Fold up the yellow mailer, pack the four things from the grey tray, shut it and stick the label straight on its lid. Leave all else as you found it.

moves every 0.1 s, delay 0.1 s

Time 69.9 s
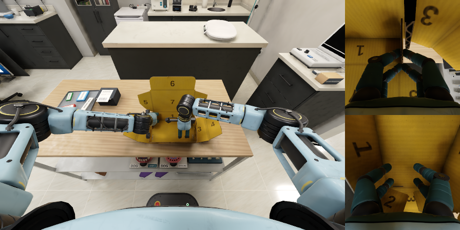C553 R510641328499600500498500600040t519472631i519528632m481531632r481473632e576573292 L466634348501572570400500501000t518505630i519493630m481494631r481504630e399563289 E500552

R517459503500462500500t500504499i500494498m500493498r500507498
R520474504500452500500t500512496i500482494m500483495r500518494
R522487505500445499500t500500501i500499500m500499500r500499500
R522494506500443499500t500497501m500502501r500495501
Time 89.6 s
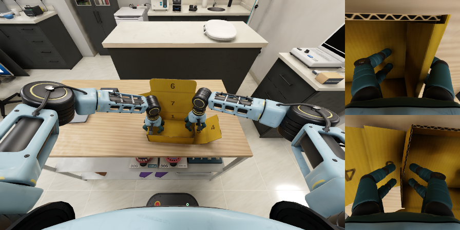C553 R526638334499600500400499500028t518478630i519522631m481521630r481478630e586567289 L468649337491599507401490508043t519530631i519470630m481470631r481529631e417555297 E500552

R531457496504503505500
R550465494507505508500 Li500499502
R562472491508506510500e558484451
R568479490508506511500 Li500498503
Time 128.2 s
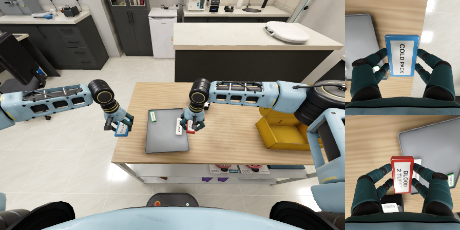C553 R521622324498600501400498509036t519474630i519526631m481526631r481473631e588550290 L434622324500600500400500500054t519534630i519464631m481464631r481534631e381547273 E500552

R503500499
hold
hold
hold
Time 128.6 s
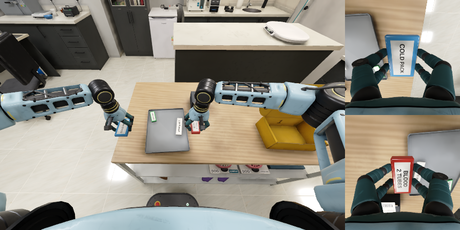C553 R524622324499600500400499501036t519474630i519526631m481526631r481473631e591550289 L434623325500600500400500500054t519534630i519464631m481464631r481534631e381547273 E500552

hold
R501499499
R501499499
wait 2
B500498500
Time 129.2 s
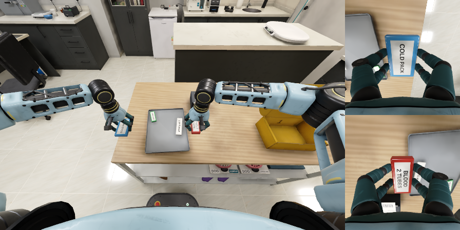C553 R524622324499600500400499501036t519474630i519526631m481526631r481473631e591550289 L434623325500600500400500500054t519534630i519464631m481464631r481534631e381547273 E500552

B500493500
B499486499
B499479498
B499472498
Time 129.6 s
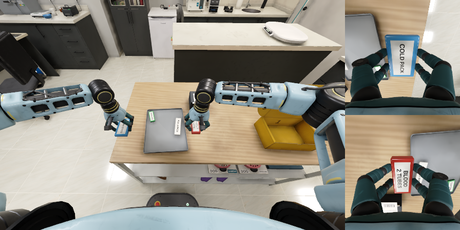C553 R525622324499600500400499501036t519474630i519526631m481526631r481473631e591550289 L435623324501600500400501500054t519534630i519464631m481464631r481534631e381547273 E500552

B498465498
B498458498
B498452497
B498446497
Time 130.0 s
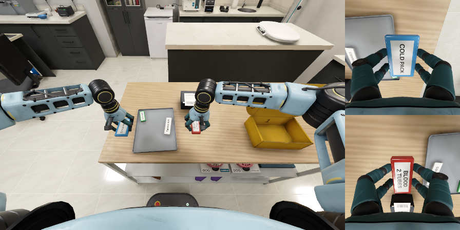C553 R524622324499600500400499501036t519474630i519526631m481526631r481473631e589550289 L435623325500600500400500500054t519534630i519464631m481464631r481534631e379547273 E500552

R502500499 B497442496
B496437496
B496434495
B496430496
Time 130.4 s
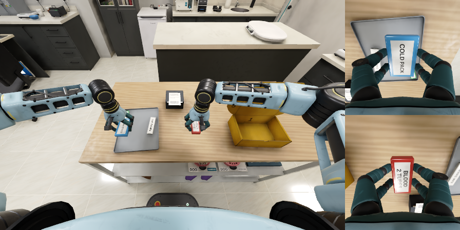C553 R524622324499600500400499501036t519474630i519526631m481526631r481473631e588550289 L435623324500600500400500500054t519534630i519464631m481464631r481534631e378547273 E500552

B497428496
B497426496
Lt500486499r500476494 B496426495
B496426495
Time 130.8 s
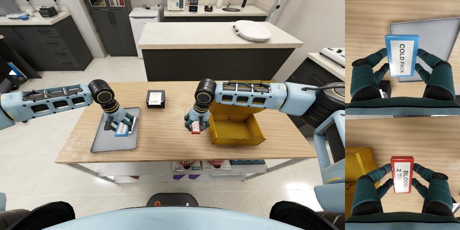C553 R524622324499600500400499501036t519474630i519526631m481526631r481473631e587550289 L434623325500600500400500500054t519534630i519464631m481464631r481534631e377547273 E500552

B496427495
B496428495
B496430495
B497433496
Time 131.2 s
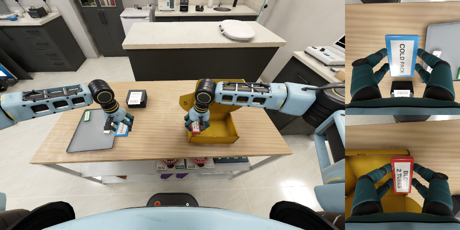C553 R524622324499600500400499501036t519474630i519526631m481526631r481473631e587550289 L434622324500600500400500500054t519534631i519464631m481464631r481534631e377547273 E500552

B497436496
B497440496
B497445497
B498451497
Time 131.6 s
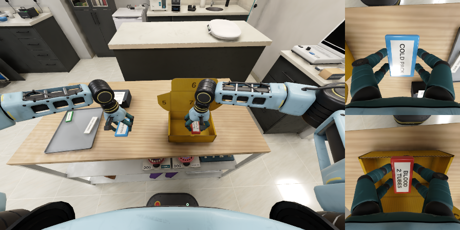C553 R524622324499600500400499501036t519474630i519526631m481526631r481473631e587550289 L434622324500600500400500500054t519534631i519464631m481464631r481534631e378547273 E500552

B498457497
B498464498
B498471499
B499478499
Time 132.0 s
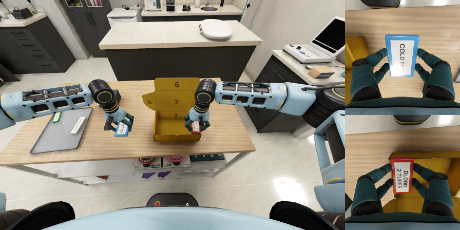C553 R524622324499600500400499501036t519474630i519526631m481526631r481473631e588550289 L434622324500600500400500500054t519534631i519464631m481464631r481534631e379547273 E500552

B500484499
B500492499
hold
hold
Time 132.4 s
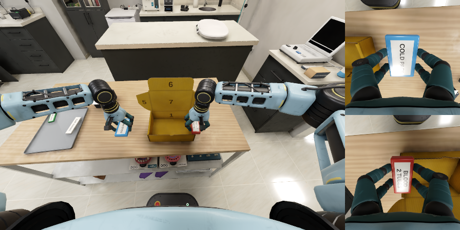C553 R524622324499600500400499501036t519474630i519526631m481526631r481473631e590550289 L434622325500600500400500500054t519534631i519464631m481464631r481534631e380547273 E500552

hold
hold
hold
L506499500
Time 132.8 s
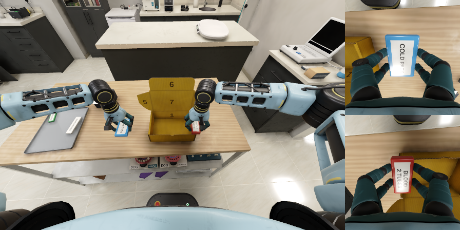C553 R524622324499600500400499501036t519474630i519526631m481526631r481473631e591550289 L435623325500600500400500500054t519534631i519464631m481464631r481534631e381547273 E500552

L527500506
L551500513
L572501518
L581501521e558501549
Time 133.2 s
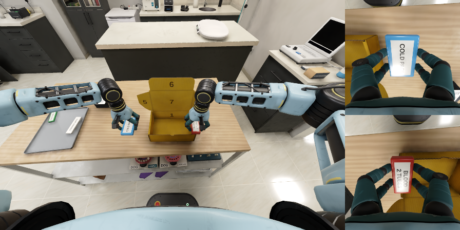C553 R524622324499600500400499501036t519474630i519526631m481526631r481473631e591550289 L444623327500600500400500500054t519534631i519464631m481464631r481534631e386547278 E500552

L584501521500499500500e566501546
L583501520
L577508518
L567518515
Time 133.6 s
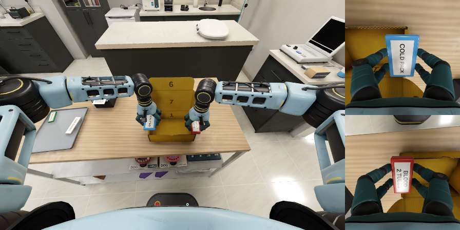C553 R524622324499600500400499501036t519474630i519526631m481526631r481473631e590550288 L470623334499600499400499499054t519534631i519464631m481464631r481534631e405547293 E500552

L545534509
L524546504e532526507
L508553501e518527501
L501551499e514526500
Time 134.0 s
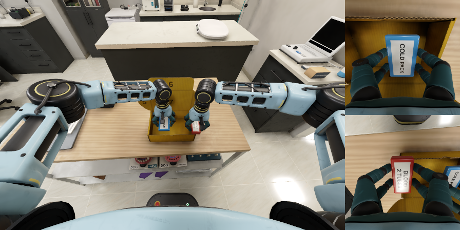C553 R524622324499600500400499501036t519474630i519526631m481526631r481473631e590550289 L484635337499600499400499499054t519534631i519464631m481464631r481534631e422554299 E500552

L499542499
L499531499t500489498i500518497m500519497r500482496
L499518499t500496499i500506499m500506499r500494499
Lt500501500i500499500m500499500r500501500
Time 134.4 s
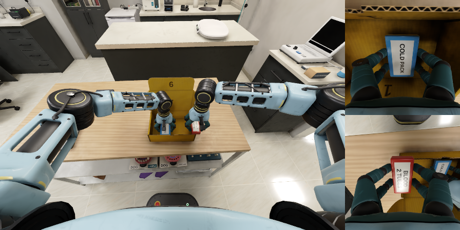C553 R524622324499600500400499501036t519474630i519526631m481526631r481473631e590550289 L485648337500600499400500500055t519535631i519464631m481464631r481535631e427562299 E500552

Lt500503500i500497500m500497500r500503500
Lt500505500i500495500m500495500r500505500
Lt500508500i500493500m500493500r500508500
Rt500513497i500477491m500477492r500522493 Lt500506500i500496500m500495500r500506500
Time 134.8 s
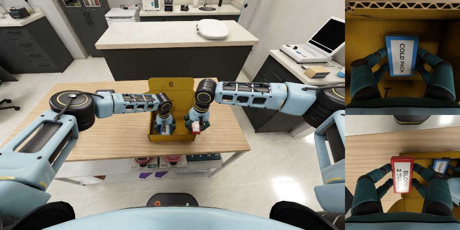C553 R524622324499600500400499501036t519474630i519526631m481526631r481473631e590550289 L485650337500600500400500500063t519539631i519460631m481460631r481538631e427563299 E500552

Lt500503500m500498500
L499495499r500501500
L499474499
L499450499t500494500i500506500m500506500r500494500
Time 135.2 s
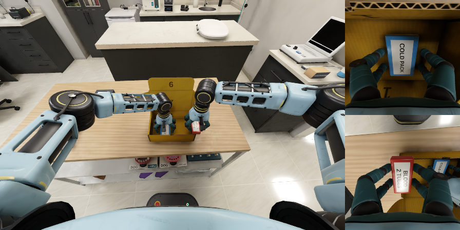C553 R524622324499600500400499501036t519473630i519526631m481526631r481473631e590550289 L485649337500600500400500499070t519543631i519457631m481457631r481543631e427563298 E500552

L496431498t500499500i500503500m500503500r500498500e484463501
R495499500 L490428495t500494500i500511500m500511500r500489500
R475500507 L470444488t500495500i500505500m500505500r500495500
R450501516 L450466481i500505500m500505500r500495500
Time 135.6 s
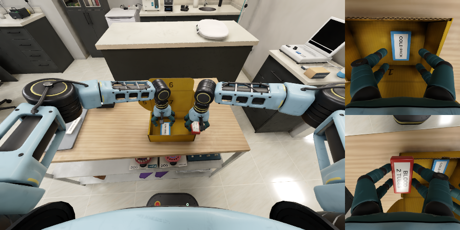C553 R523623324499600500400499501036t519473630i519526631m481526631r481473631e590550289 L483629337500600500400500499059t519539631i519463631m481463631r481537631e421554299 E500552

R430502523500499499500 L433484475t500495500i500503500m500504500r500497500
R421503525 L425494473499501500500t500496499i500507499m500507499r500493499e436490467
R420505525501499500500e417510518 L423497472t500490498i500516497m500516497r500484497
R426510523501499500500 L428499472t500496499i500505499m500505499r500495499
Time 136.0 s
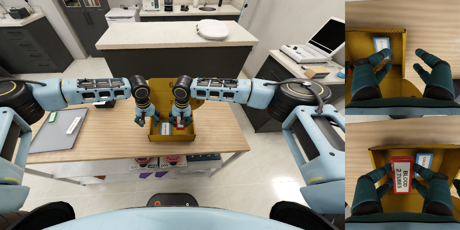C553 R503624332500600499400500500036t519473630i519526631m481526631r481473631e573553296 L463623330501600501400501500047t519533631i519469631m481469631r481531631e403548291 E500552

R446524516 L450498478499501501500t500501501i500496501m500496501r500503501
R468540509 L473499487
R488549503
R499549502502500501500 L500500499r500503500
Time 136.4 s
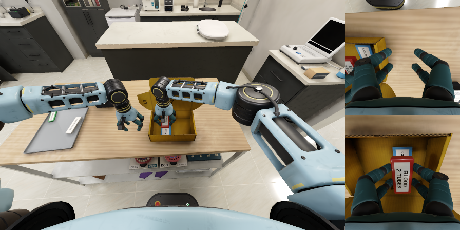C553 R486632337501600499400501500036t519473630i519526631m481526631r481473631e551558299 L447622324501600500400501501046t519531631i519469631m481469631r481530631e389546281 E500552

R502540500 Li500499500m500499500
R501530499t500510498i500483495m500483495r500517496
R500517498t500503500i500494499m500494499r500506499
Rt500499500i500501500m500501500r500499500
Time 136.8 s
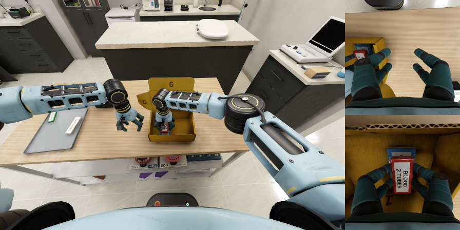C553 R485645337500600500400500500037t519473631i519526631m481526631r481473631e546565297 L447622324500600500400500501048t519532631i519468631m481468631r481532631e388546280 E500552

R501502499t500497500i500503500m500503500r500497500
Rt500495500i500505500m500505500r500495500
Rt500494500i500507500m500507500r500494500
Rt500496500i500505500r500496500
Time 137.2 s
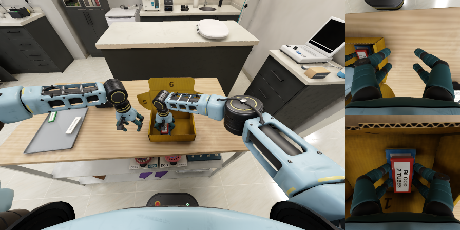C553 R485646338500600500400500500045t519469631i519530631m481530631r481469631e546567297 L447622324500600500400500501048t519532631i519468631m481468631r481532631e388546280 E500552

hold
R501495499m500501500
R501475499e503485504
R502452499t500501500i500499500m500498500r500502500e511472506
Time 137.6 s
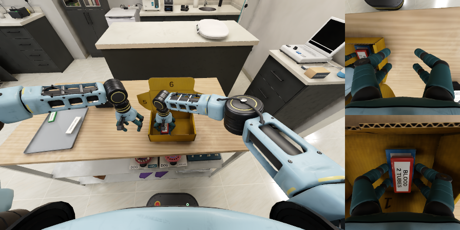C553 R485645338500600500400500500051t519466631i519533631m481534631r481466631e546567297 L447622324500600500400500501048t519532631i519468631m481468631r481532631e388546280 E500552

R508437496m500499500r500501500e521464507
R519436492e531466506
R537453486e548474502
R555473480e561483497
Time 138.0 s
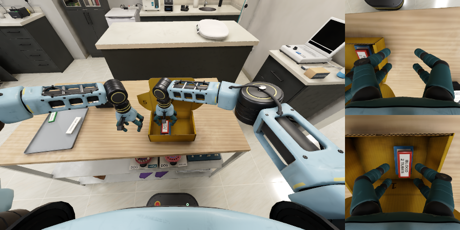C553 R488627336500600501400500500050t519467631i519533631m481533631r481467631e552557299 L447622324500600500400500501048t519532631i519468631m481468631r481532631e388546280 E500552

R567489476499501500500e568488491
R573496474
R574498473
R570499473
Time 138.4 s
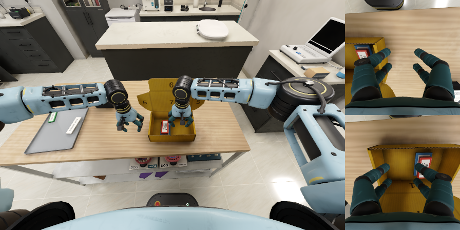C553 R508623329499600501400499500050t519467631i519533631m481533631r481467631e573552297 L447623324500600499400500501048t519532631i519468631m481468631r481532631e388546280 E500552

R550499480
R528500488
hold
hold
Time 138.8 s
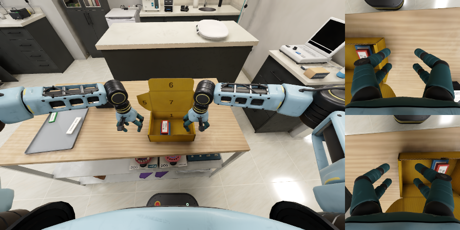C553 R523623324499600501400499501050t519467631i519533631m481533631r481467631e590551289 L446623324500600500400500501048t519532631i519468631m481468631r481532631e387546281 E500552

hold
hold
hold
hold
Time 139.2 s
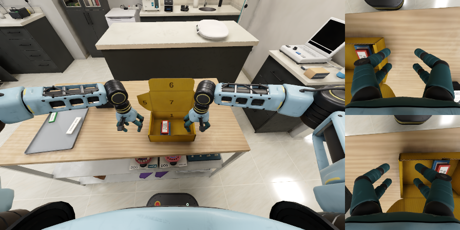C553 R524623323500600500400500501050t519467631i519533631m481533631r481467631e591551289 L447623324500600500400500501048t519532631i519468631m481468631r481532631e388546280 E500552

hold
hold
B500502500
B500507501
R499499499 B501514501
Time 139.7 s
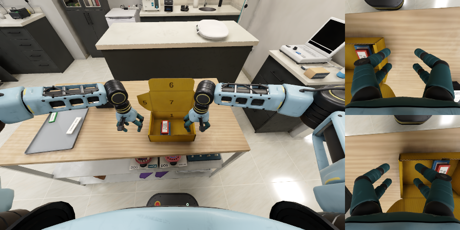C553 R524623323500600500400500501050t519467631i519533631m481533631r481467631e590551289 L446623324500600500400500501048t519532631i519468631m481468631r481532631e387546280 E500552

B502522502
B502530503
B502538503
B502544504
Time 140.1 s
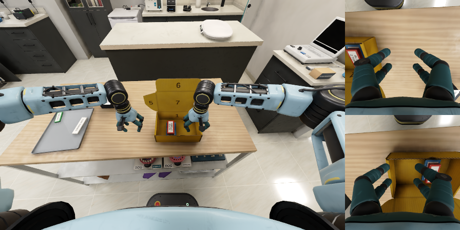C553 R523623323499600500400499500050t519467631i519533631m481533631r481467631e591551289 L446623324499600500400499501048t519532631i519468631m481468631r481532631e389546280 E500552

B503550504
B503555505
B504560505
B504563506
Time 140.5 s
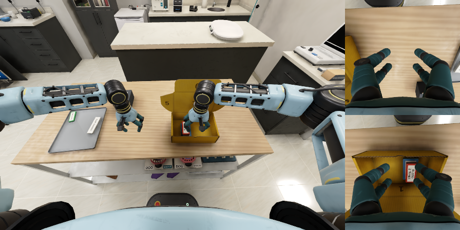C553 R523623323500600500400500501050t519467631i519533631m481533631r481467631e593551289 L446623324500600500400500501048t519532631i519468631m481468631r481532631e390546281 E500552

B504566506
B504568506
B504570506
B504570506
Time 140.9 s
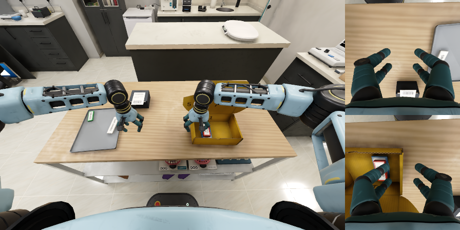C553 R524623323500600500400500500050t519467631i519533631m481533631r481467631e594551288 L446623324500600500400500501048t519532631i519468631m481468631r481532631e391546280 E500552

B504570506
B504568506
B503566505
B503562505
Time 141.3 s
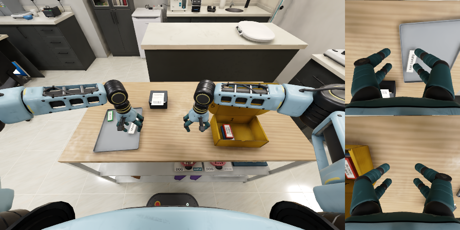C553 R524623323500600500400500501050t519467631i519533631m481533631r481467631e594551288 L447623324500600500400500501048t519532631i519468631m481468631r481532631e392546280 E500552

B503558505
B503553505
B503548504
B503542504
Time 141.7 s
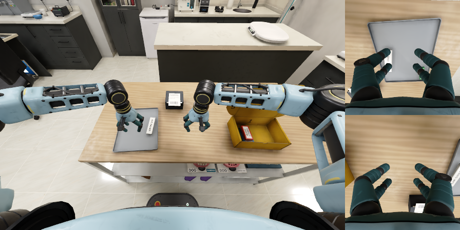C553 R524623323500600500400500501050t519467631i519533631m481533631r481467631e594551289 L447623324500600500400500501048t519532631i519468631m481468631r481532631e391546280 E500552

B502535503
R502500499 B502527502
B501520501
B501512501
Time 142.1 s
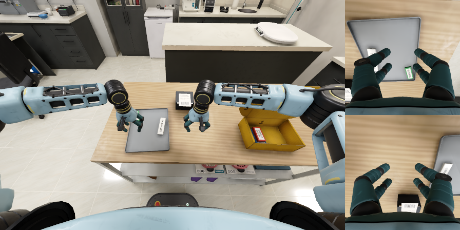C553 R524623323500600500400500501050t519467631i519533631m481533631r481467631e593551289 L447623324500600500400500501048t519532631i519468631m481468631r481532631e390546280 E500552

hold
hold
hold
hold
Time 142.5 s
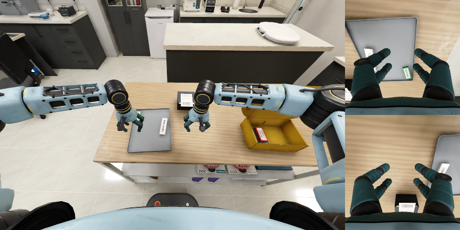C553 R524623323500600500400500501050t519467631i519533631m481533631r481467631e591551289 L447623324500600500400500501048t519532631i519468631m481468631r481532631e388546281 E500552

hold
R495500500 L498500503500499500500
R476502507500501500500 L497503524500494500500
R453504515500503500500 L495507548500488500500
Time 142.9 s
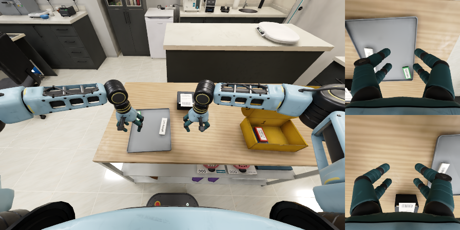C553 R523623324500600500400500500050t519467631i519533631m481533631r481467631e590552289 L446623325500600499400500500048t519532631i519468631m481468631r481532631e388546281 E500552

R435506521500504500500 L493514566501484500500
R426508524500504500500e426509523 L491522571501482500500e537515530
R425512523501504500500 L492538559501485500500e540523527
R428518521501505500500 L495548543502489500500e537528521
